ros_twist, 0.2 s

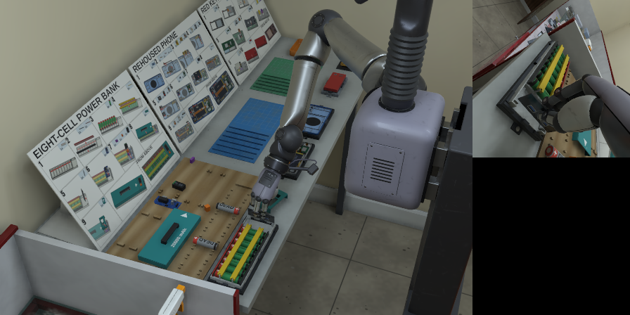R 332 -16 44, 17 4 -98, 9 99 6, 0, tips 13 36 104, 20 43 105, 5 45 105, -9 36 47. Base. Camera -64 1010 1065, 33 -72 -61, -92 -40 -1

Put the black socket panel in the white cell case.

twist: {linear: {x: 0.004, y: -0.003, z: 0.000}, angular: {x: 0.26, y: 0.01, z: 0.09}}
gripper: {position: 0.000}
thumb: {thumb_x: 0.000, thumb_y: 0.000, thumb_z: 0.000}
index: {index_x: 0.000, index_y: 0.000, index_z: 0.000}
middle: {middle_x: 0.000, middle_y: 0.000, middle_z: 0.000}
ring: {ring_x: 0.000, ring_y: 0.000, ring_z: 0.000}
cmd_vel: {linear: {x: 0.000, y: 0.000}, angular: {z: 0.00}}
